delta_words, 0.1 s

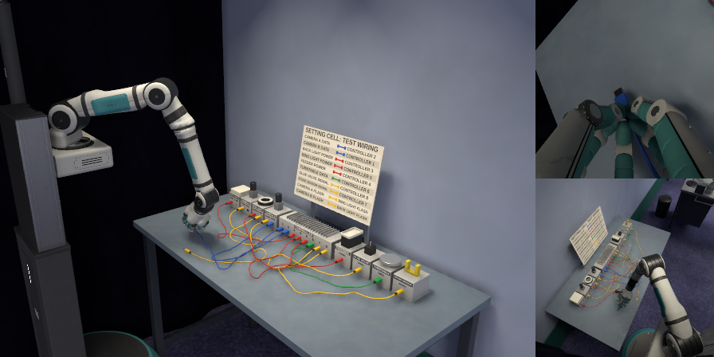R -312 878 1865, -35 72 60, 36 69 -63, 7, tips 0 -11 147, 12 -4 148, 8 9 148, -8 9 147, -12 -4 148. Base. Camera 1748, 0 34 94, 100 0 0

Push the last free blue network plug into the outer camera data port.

R left 16 down 1 away 33 cw 4 close 7t500500499i498501499m494496496r506497497l502501499 B500500500
